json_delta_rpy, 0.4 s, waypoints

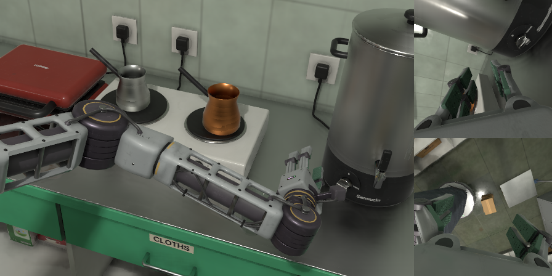R 354 -337 269, 0 0 -100, 0 -100 0, 112. L 768 298 131, 65 75 -15, 37 -48 -80, 42. Camera 179 -358 814, 38 71 -59, 90 -44 4

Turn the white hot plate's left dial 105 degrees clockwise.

{"right": {"position": {"x": -0.4, "y": 0.7, "z": 0.3}, "rotation": {"roll": -0.1, "pitch": -0.1, "yaw": 0.0}}, "left": {"position": {"x": -121.0, "y": 90.1, "z": 25.5}, "rotation": {"roll": -0.2, "pitch": -14.5, "yaw": -4.9}}}
